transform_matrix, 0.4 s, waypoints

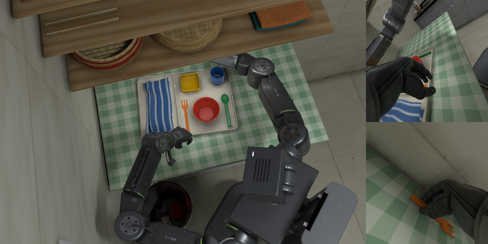R 664 -448 794, 2 -2 -100, 66 -75 3, 9, tips 13 29 105, 20 51 105, 5 50 106, -8 34 54, -18 33 49. L 417 -54 877, -1 -2 -100, 33 94 -3, 17, tips 13 -25 104, 20 -54 106, 5 -54 105, -8 -34 56, -18 -32 50. Base. Camera 103 282 2277, 24 -27 -93, -84 -54 -6
right matrix: 0.749 0.662 0.022 0.664 0.663 -0.748 -0.024 -0.448 0.000 0.032 -0.999 0.794; gripper: 0.009; thumb: 0.013 0.029 0.105; index: 0.020 0.051 0.105; middle: 0.005 0.050 0.106; ring: -0.008 0.034 0.054; little: -0.018 0.033 0.049
left matrix: -0.943 0.332 -0.014 0.417 0.332 0.943 -0.025 -0.054 0.005 -0.028 -1.000 0.877; gripper: 0.017; thumb: 0.013 -0.025 0.104; index: 0.020 -0.054 0.106; middle: 0.005 -0.054 0.105; ring: -0.008 -0.034 0.056; little: -0.018 -0.032 0.050
base: 0.000 0.000 0.000

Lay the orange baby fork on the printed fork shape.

right matrix: 0.749 0.662 0.022 0.662 0.663 -0.749 -0.024 -0.445 0.000 0.033 -0.999 0.810; gripper: 0.000; thumb: 0.013 0.042 0.100; index: 0.019 0.045 0.104; middle: 0.005 0.044 0.103; ring: -0.008 0.034 0.052; little: -0.017 0.033 0.046
left matrix: -0.943 0.332 -0.014 0.416 0.332 0.943 -0.025 -0.053 0.005 -0.028 -1.000 0.877; thumb: 0.013 -0.024 0.104; ring: -0.009 -0.034 0.055
base: 0.000 0.000 0.001
